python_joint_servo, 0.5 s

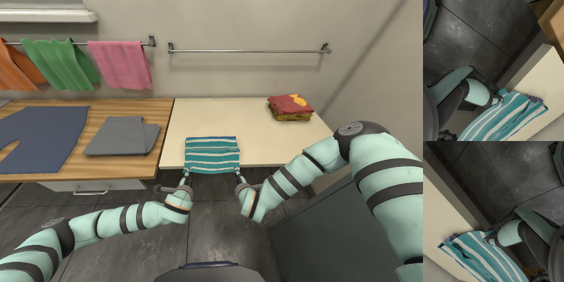R joints 94 43 -123 122 30 -89 -23, 503 -127 743, 99 13 -5, -5 0 -100, 0, tips 12 30 105, 17 40 105, 6 39 106. L joints 46 35 -66 117 23 -96 -74, 503 70 744, 99 -14 -5, 5 0 100, 0, tips 13 -30 105, 18 -40 105, 5 -39 105. Torso joints 161. Base. Head -3 34. Camera 204 -4 1272, 67 -4 -74, -5 -100 1
right.servo_j([1.639, 0.746, -2.139, 2.124, 0.524, -1.552, -0.397])
right.gripper.move(0.000)
right.move_thumb(0.012, 0.030, 0.105)
right.move_index(0.017, 0.040, 0.105)
right.move_middle(0.006, 0.039, 0.106)
left.servo_j([0.803, 0.618, -1.154, 2.043, 0.401, -1.670, -1.294])
left.gripper.move(0.000)
left.move_thumb(0.013, -0.030, 0.105)
left.move_index(0.018, -0.040, 0.105)
left.move_middle(0.005, -0.039, 0.105)
torso.move(0.161)
base.move(0.000, 0.000, 0.000)
head.move(-0.050, 0.601)

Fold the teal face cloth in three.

right.servo_j([1.727, 0.777, -2.140, 2.152, 0.629, -1.415, -0.493])
right.move_thumb(0.015, 0.054, 0.096)
right.move_index(0.016, 0.026, 0.098)
right.move_middle(0.004, 0.032, 0.102)
left.servo_j([0.825, 0.613, -1.091, 2.066, 0.592, -1.758, -1.330])
left.move_thumb(0.015, -0.054, 0.096)
left.move_index(0.015, -0.025, 0.098)
left.move_middle(0.004, -0.032, 0.101)
head.move(-0.052, 0.598)
